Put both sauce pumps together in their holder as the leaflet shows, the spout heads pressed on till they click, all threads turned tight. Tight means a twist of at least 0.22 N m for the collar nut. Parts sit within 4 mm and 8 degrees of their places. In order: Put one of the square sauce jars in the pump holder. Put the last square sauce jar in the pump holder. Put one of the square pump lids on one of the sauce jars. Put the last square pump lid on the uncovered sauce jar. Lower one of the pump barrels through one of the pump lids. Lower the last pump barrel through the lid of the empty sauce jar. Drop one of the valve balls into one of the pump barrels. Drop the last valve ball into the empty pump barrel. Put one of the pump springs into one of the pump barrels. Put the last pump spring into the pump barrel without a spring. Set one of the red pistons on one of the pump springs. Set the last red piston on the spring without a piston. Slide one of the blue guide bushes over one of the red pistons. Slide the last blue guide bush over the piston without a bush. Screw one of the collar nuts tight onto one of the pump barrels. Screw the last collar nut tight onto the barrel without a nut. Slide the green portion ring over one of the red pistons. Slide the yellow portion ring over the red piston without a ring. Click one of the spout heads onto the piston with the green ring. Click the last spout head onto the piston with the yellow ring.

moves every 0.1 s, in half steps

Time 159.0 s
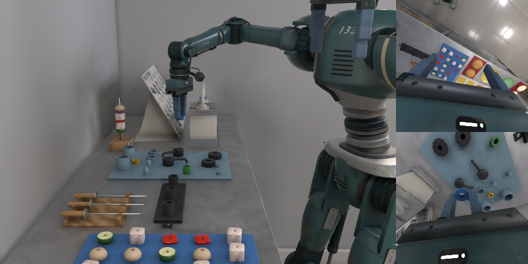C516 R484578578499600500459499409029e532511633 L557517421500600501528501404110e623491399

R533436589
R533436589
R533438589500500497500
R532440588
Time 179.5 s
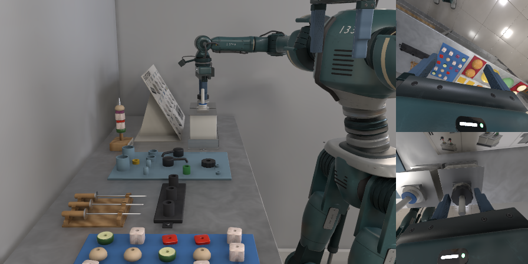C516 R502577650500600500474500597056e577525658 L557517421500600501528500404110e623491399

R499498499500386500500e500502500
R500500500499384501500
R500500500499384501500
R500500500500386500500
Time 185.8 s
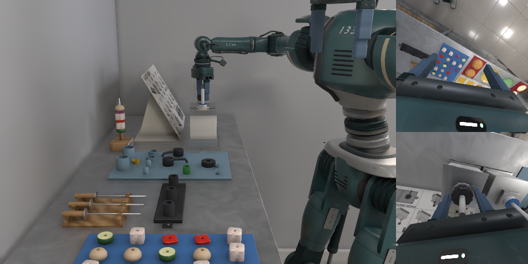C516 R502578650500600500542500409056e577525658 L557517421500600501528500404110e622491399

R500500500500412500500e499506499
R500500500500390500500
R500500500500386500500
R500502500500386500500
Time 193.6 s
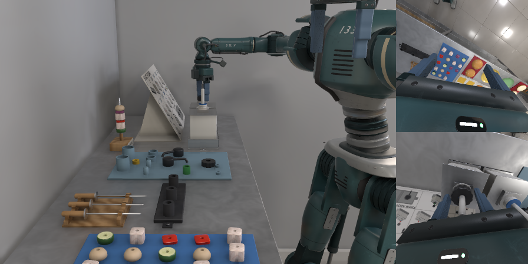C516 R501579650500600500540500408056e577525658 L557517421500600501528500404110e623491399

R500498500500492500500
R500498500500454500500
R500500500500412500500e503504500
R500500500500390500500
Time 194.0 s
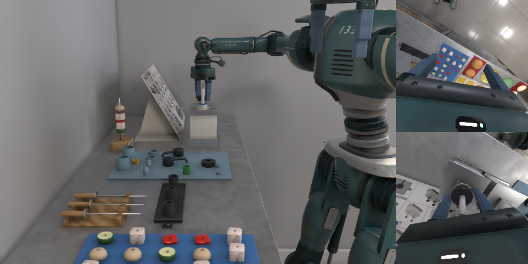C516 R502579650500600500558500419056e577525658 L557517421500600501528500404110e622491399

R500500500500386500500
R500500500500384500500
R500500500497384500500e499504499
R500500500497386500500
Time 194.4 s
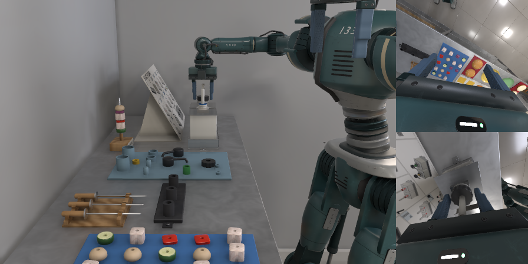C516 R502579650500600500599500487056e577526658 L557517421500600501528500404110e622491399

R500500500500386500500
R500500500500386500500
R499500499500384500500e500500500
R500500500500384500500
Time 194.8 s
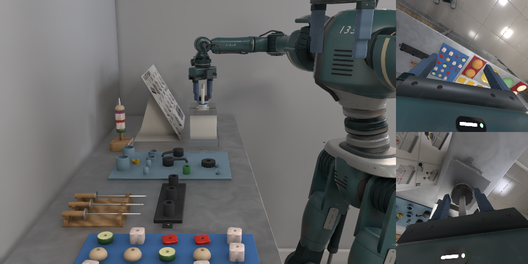C516 R501579650500600500570500571056e577525658 L557517421500600501528500404110e622491399

R500500500500384500500
R500500500499386501500e500500500
R500500500497386500500
R500500500499386499500
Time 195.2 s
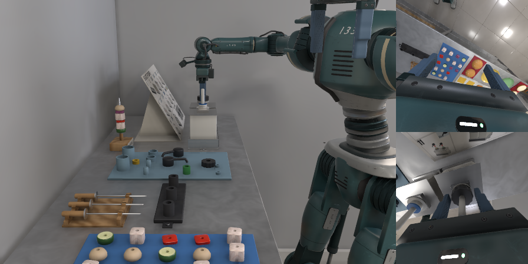C516 R501579650500600500495500600056e577525658 L557517421500600501528500404110e622491399

R500500500500384500500e499504499
R500500500499384501500
R500500500499384501500
R501502501500386500500
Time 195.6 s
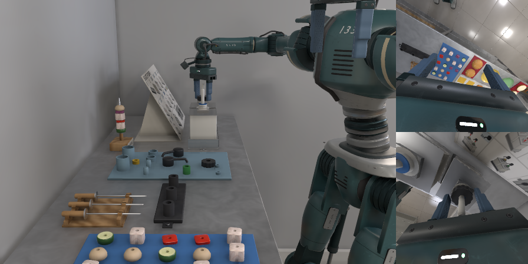C516 R502579650500600500423500564056e577525658 L557517421500600501528500404110e622491399

R500500500500386500500e500500500
R500498500500386500500
R500498500500384500500
R500500500499384499500e499502499
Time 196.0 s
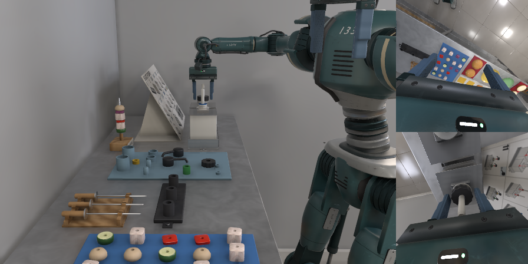C516 R502579650500600500401500488056e578525658 L557517421500600501528500404110e622491399

R499502499499384499500
R500500500500386500500
R500500500500386500500
R500500500500384500500e499506499
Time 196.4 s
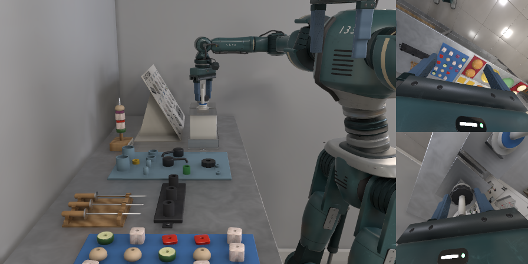C516 R502579650500600500441500419056e577525658 L557517421500600501528500404110e622491399

R500500500500392500500
R500500500500430500500
hold
hold
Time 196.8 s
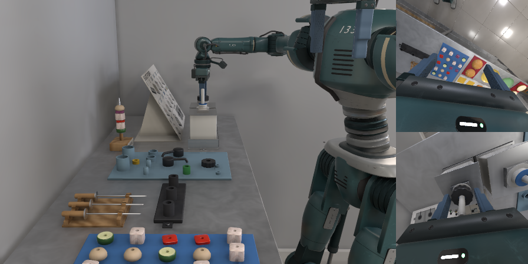C516 R502579650500600500489500401056e577525658 L557517421500600501528500404110e623491399

hold
R500500500500500500485
hold
hold
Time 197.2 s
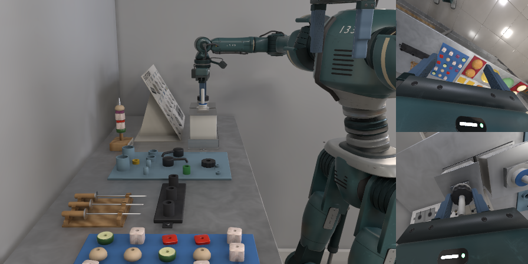C516 R502579650500600500489500401045e577525658 L557517421500600501528500404110e623491399

hold
R500500500500522500500
R500500500500562500500
R500500500500592500500
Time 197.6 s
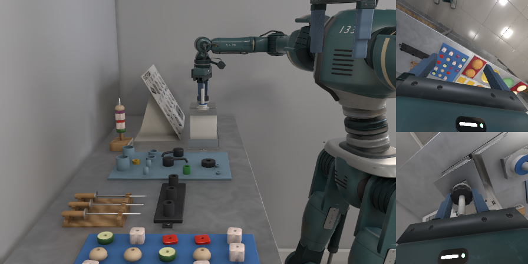C516 R502579650500600500462500407045e577525658 L557517421500600501528500404110e623491399

R500500500500602500500
R500500500500604500500e503504500
R500500500500604500500
R500500500500604500500
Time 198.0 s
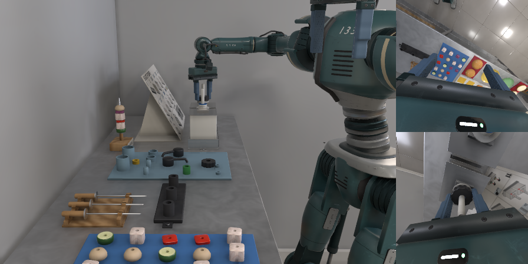C516 R502579650500600500410500457045e577525658 L557517421500600501528500404110e622491399

R500500500500604500500
R500500500501604499500e499504499
R500500500501604499500
R500500500501592501500
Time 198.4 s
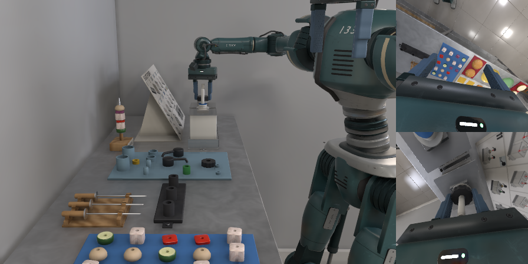C516 R501579650501600500402501521045e577525658 L557516422500600501528500404110e622491399

R500500500501570501500
R500500500500550500500
R500500500500534500500
R500500500500524500500
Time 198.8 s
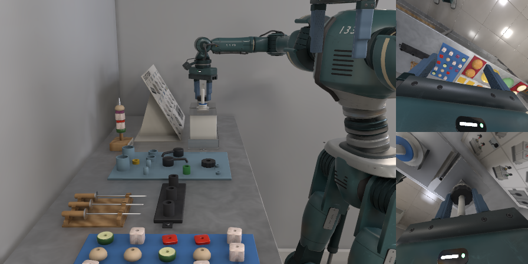C516 R501579650500600500418500557045e577525658 L557517421500600501528500404110e622491399

R500500500500522500500
R500500500500522500500
R500500500501522499500
R500500500501520499500
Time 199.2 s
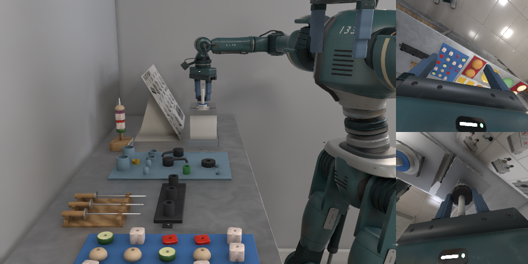C516 R501579650500600500429500571045e577525658 L557517421500600501528500404110e622491399

R500500500500522500500
R500500500500522500500
R500500500500522500500e499510499
R500500500500496500500e500502500
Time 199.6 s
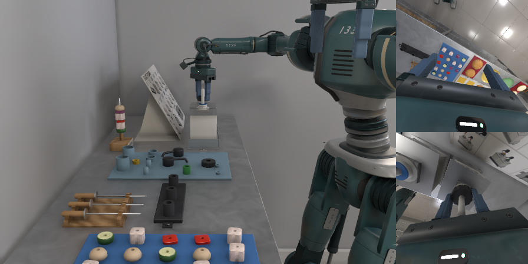C516 R502579650500600500439500579045e577525658 L557517422500600501528500404110e622491399

Re500498500
hold
hold
hold
R500500500500510500500
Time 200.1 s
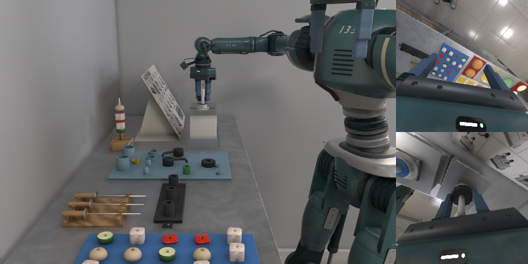C516 R502579650500600500435500576045e577525658 L557517421500600501528500404110e623491399

R500500500500518500500
R500500500500514500500
hold
hold
R500500500500504500516
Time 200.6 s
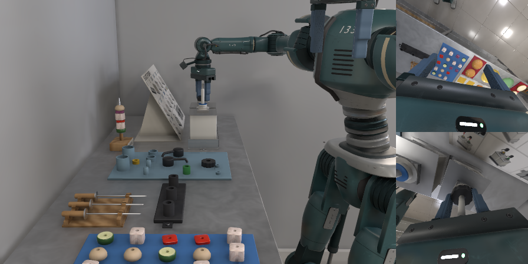C516 R502579650500600500441500581045e577525658 L557517422500600501528500404110e623491399

hold
R500500500500502500500
hold
hold
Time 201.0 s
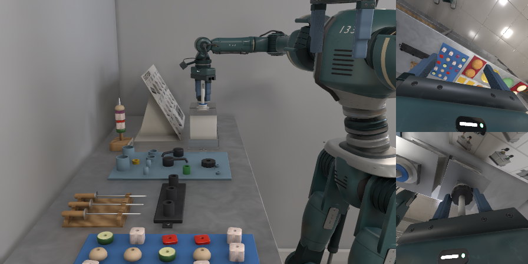C516 R502579650500600500441500581052e577525658 L557517421500600501528500404110e623491399

hold
R500498500
R500484500
R499466499
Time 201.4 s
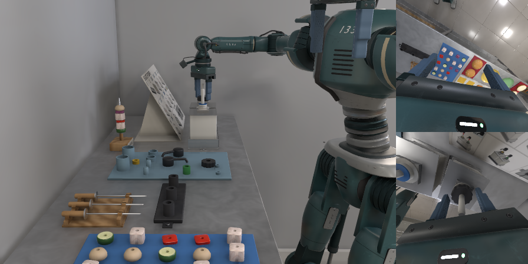C516 R502577650500600500442500581061e577525658 L557517422500600501528500404110e623491399

R499448499
R500436500
R501434499
R506438495500502500500
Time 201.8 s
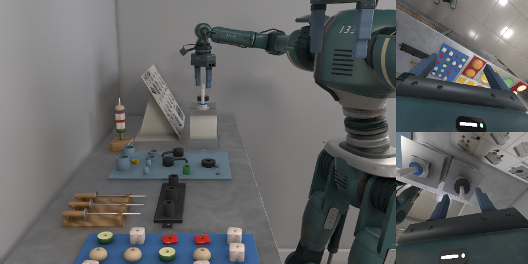C516 R502564649500600500442500581061e577524658 L557517421500600501528500404110e623491399

R518452478500506500500
R536468459500512500500
R548488434499518499500
R549504414499522499500e524516502
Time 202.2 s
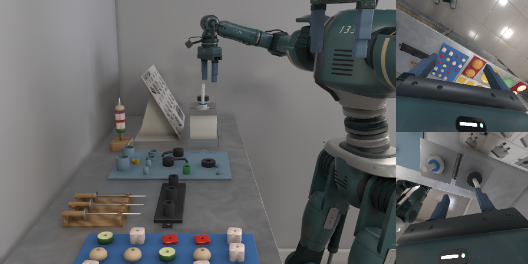C516 R508558642499600500448500586061e580525658 L557517422500600501528500404110e623491399

R541520403500526497500e508514500
R529528398500528500500
R515538394500528500500
R505544395499526499500
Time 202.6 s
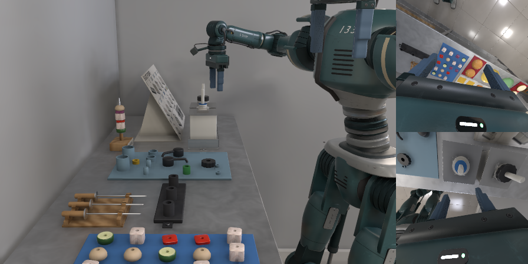C516 R515565618500600501468499595061e579526658 L557517422500600501528500404110e623491399

R496548398499526499500
R490550400499526501500
R485554400499526501500
R482556403497524500500
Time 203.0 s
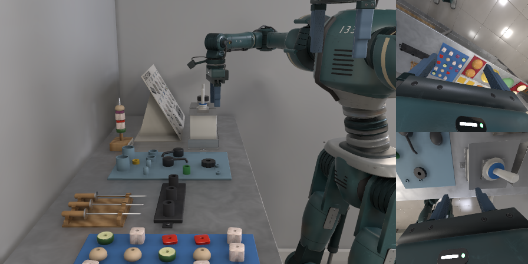C516 R512575598500600500486500599061e566520655 L557517422500600501528500404110e623491399

R477556404499524499500
R477558407500524500500
R479560406499524501500
R480560407499524501500e411492435
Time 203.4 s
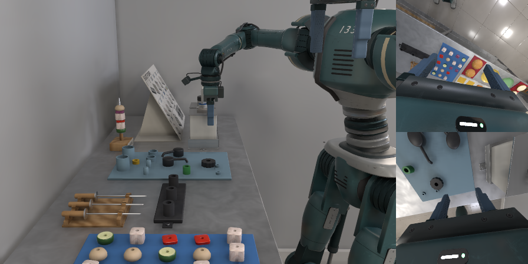C516 R508588578501600500503500600061e546517645 L557517421500600500528500404110e623491399

R483562407499524501500e414496427
R487562412500524503500
R491562422500520500500
R493554436500516500500
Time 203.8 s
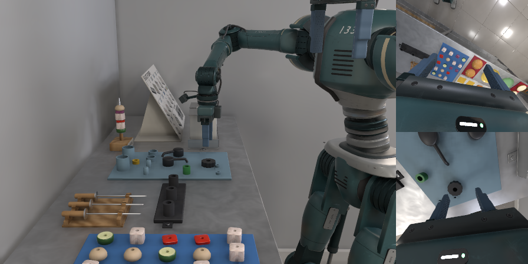C516 R506600561501600500518499598061e529518630 L557517421500600501528500404110e623491399

R496544457499512501500
R500530476
R500516492
R499504499500500500500
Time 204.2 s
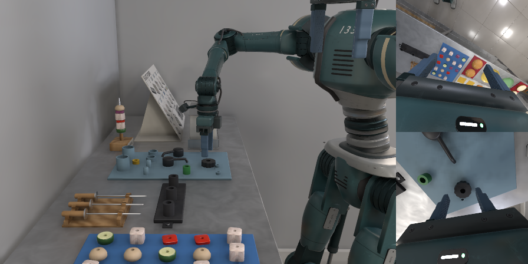C516 R506606556500600500522500598061e525521624 L557517422500600501528500404110e623491399

R499500501
R500500500
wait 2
R504512502500502500500
R508526500
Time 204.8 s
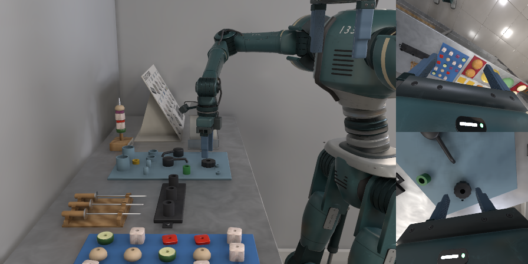C516 R506607557500600500523500597061e525521624 L557517421500600501528500404110e623491399

R506536500
R503538500
R500534500
R500526500
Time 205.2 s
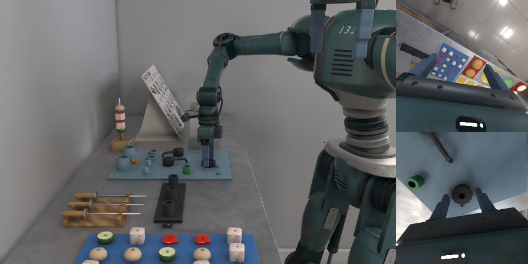C516 R507614556500600500523500597061e524525622 L557517421500600501528500404110e623491399

R500514500
hold
hold
R500500500499500501480
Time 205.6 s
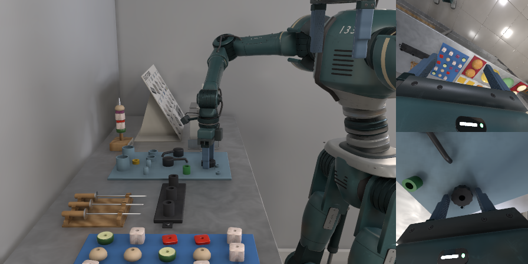C516 R507616556500600500523500597061e524526622 L557517421500600501528500404110e623491399

hold
hold
hold
R500496500
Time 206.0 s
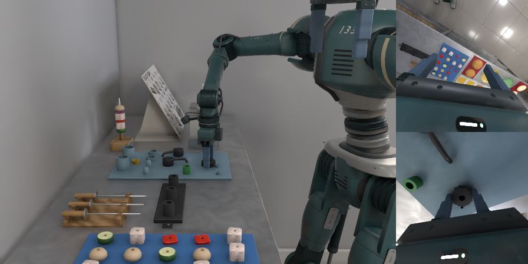C516 R507616556500600499523501597045e524526622 L557517421500600501528500404110e623491399

R500484500
R498466504
R498446518e513468523
R498430537
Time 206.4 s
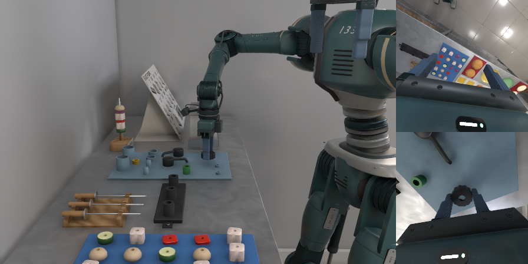C516 R506607559499600499523501597045e526522625 L557517421500600501528500404110e623491399

R498422557
R496420569501502499500
R495420575
R494422576
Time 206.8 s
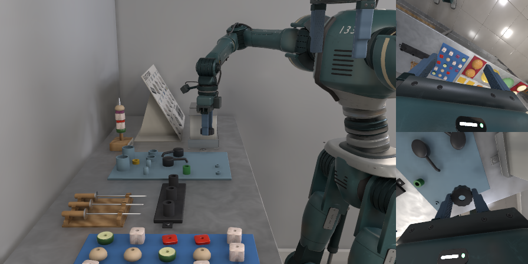C516 R506593571500600500524500597045e537516638 L557517422500600501528500404110e623491399

R494424576
R494424579
R494424579
R494424582
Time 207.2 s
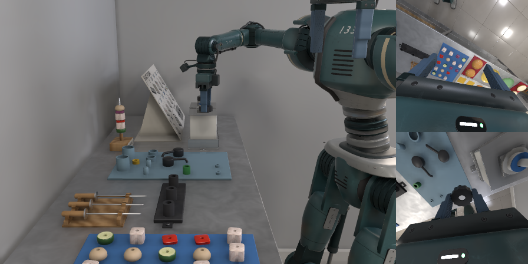C516 R505574590500600500524500597045e551516648 L557517421500600501528501404110e623491399

R494426582
R492428580
R493438575
R496452564
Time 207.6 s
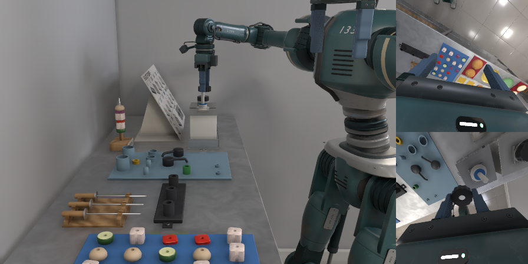C516 R503560606500600500524500597045e561518653 L557517421500600501528500404110e623491399

R495474548
R497492532500500500500
R498502515
hold
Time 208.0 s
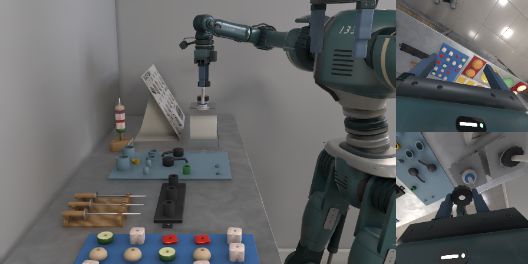C516 R503558612500600500524501597045e564519655 L557517422500600501528500404110e623491399

hold
R500500500
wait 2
R498500513
R496502528500500497500
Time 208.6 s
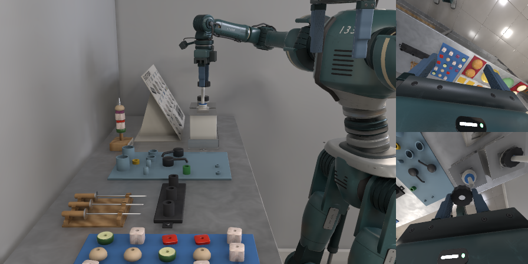C516 R503558612500600500524500597045e565519655 L557517421500600501528500404110e623491399

R494508535
R494514532
R498522521
R500524508
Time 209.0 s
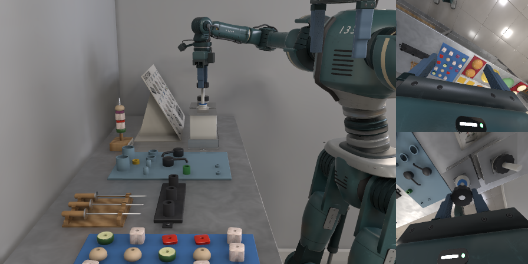C516 R502561619501600499524500597045e567520656 L557517422500600501528500404110e623491399

R500522503
R500520500
R500520500
R499522499
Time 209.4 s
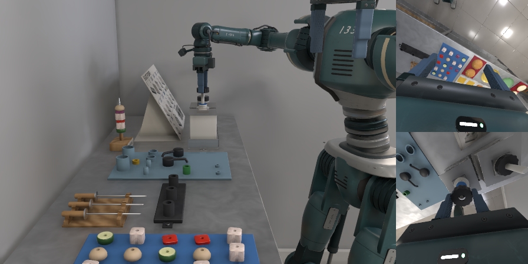C516 R502566619501600500524500597045e567520656 L557517421500600501528500404110e623491399

R500532500
R500542500
R500538500
R500528500
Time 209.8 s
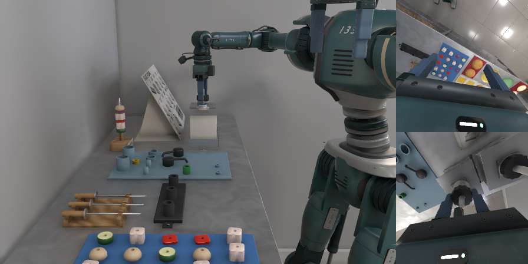C516 R502573619501600500524500597045e568521656 L557517422500600501528500404110e623491399

R500514500
hold
hold
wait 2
R501504499501500501500
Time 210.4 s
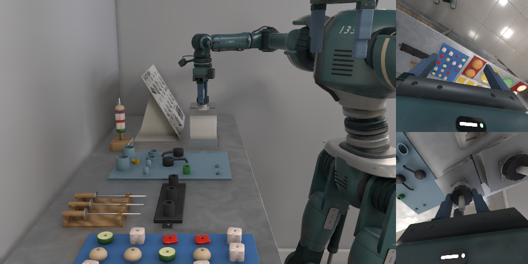C516 R502575619501600500524500597045e568521656 L557517421500600501528500404110e623491399

R500508497
R500512497
R500510500
hold
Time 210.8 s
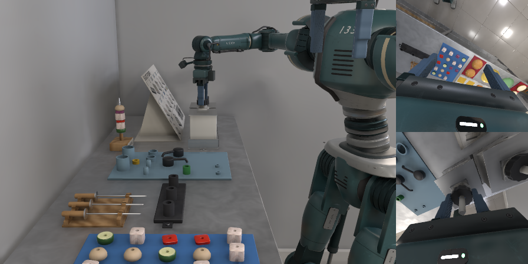C516 R502577618500600500524500597045e568521656 L557517421500600501528500404110e623491399

hold
R500502500
hold
R500502500500524500500
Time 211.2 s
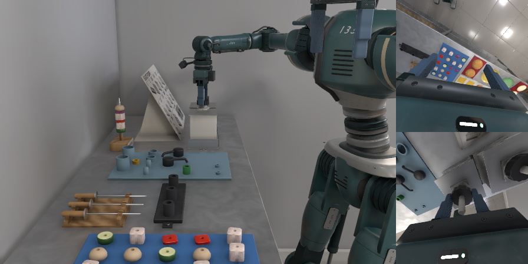C516 R502577618500600500525500597045e568521656 L557517421500600501528500404110e623491399

R500502500500568500500
R500502500501602499500
R500502500501616499500
R500502500500618500500
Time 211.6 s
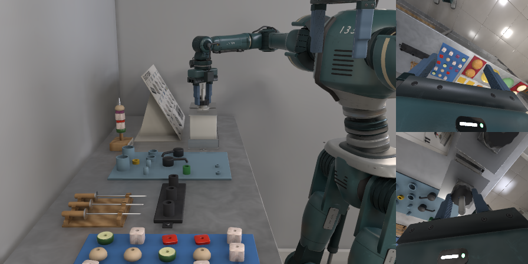C516 R502577618500600500576500565045e568521656 L557517421500600501528500404110e623491399

R500502500500616500500
R500502500500616500500
R500502500501616499500
R500502500501616499500
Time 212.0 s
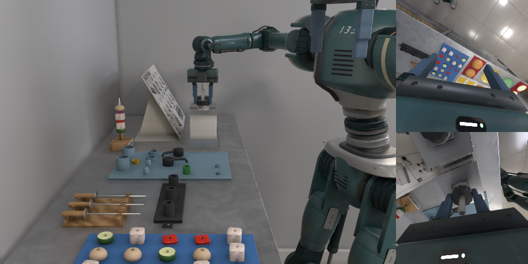C516 R502577618500600500598500478045e568520656 L557517421500600501528500404110e623491399

R500502500500616500500
R501502499500592500500
R500502500500548500500
hold
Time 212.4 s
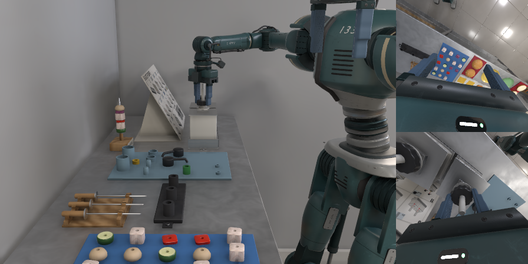C516 R502577618500600500574500432045e568520656 L557517421500600501528500404110e623491399

hold
R500502500500500500511
hold
hold
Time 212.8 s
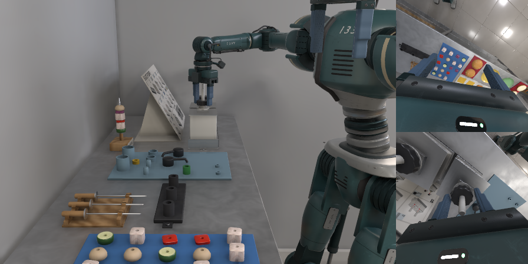C516 R502578618500600500573500432056e568520656 L557517421500600501528500404110e623491399

hold
R500500500500492500500
R500498500499454499500
R499498499499412499500
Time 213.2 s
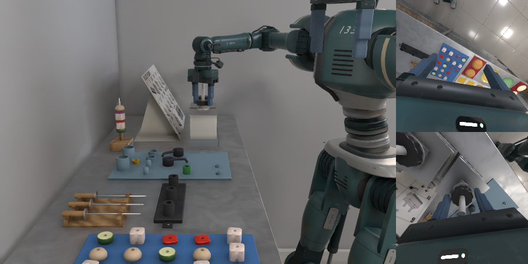C516 R502577618500600500586499449056e568520656 L557517421500600501528500404110e623491399

R499498499500390500500
R500498500500386500500
R500500500500384500500
R500500500500384500500
